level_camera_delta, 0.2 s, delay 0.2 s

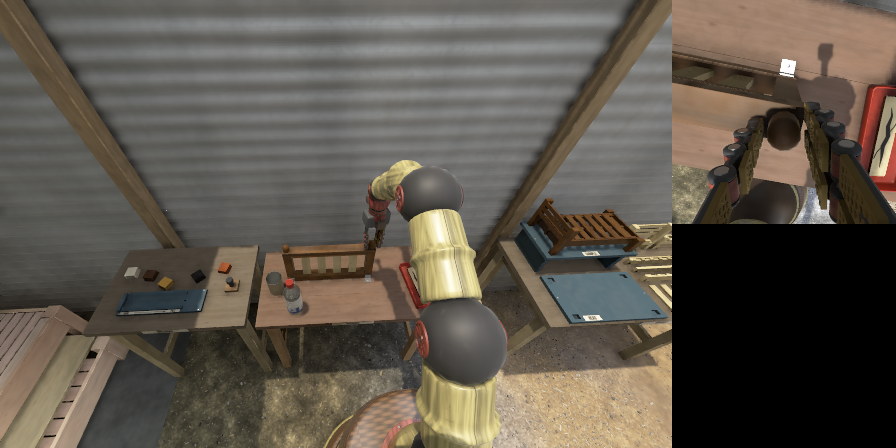R 146 849 687, -1 100 0, 96 1 29, 37. Camera 1082, 0 73 68, 100 0 0

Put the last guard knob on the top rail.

R500498499501439499500
